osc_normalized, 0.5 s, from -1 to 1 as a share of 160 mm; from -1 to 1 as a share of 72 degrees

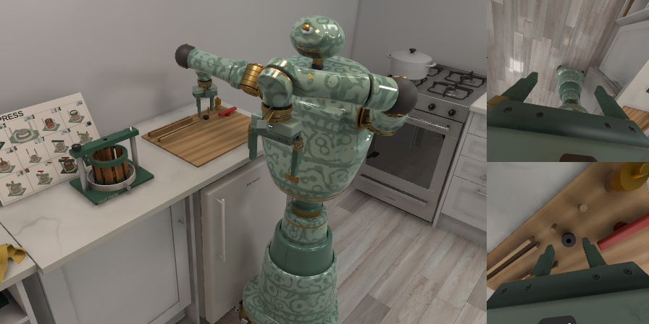R -138 -671 62, 0 -1 -100, -89 45 0, 54. L 505 145 379, 0 0 -100, 0 -100 0, 110. Base. Camera 1223 599 894, -68 -52 -52, -61 79 2

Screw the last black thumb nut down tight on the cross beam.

[0.000, 0.012, -0.198, 0.006, 0.003, 0.000, 0.02, 0.000, 0.000, 0.000, 0.000, 0.000, 0.000, -1.00, 0.000, 0.000, 0.000]
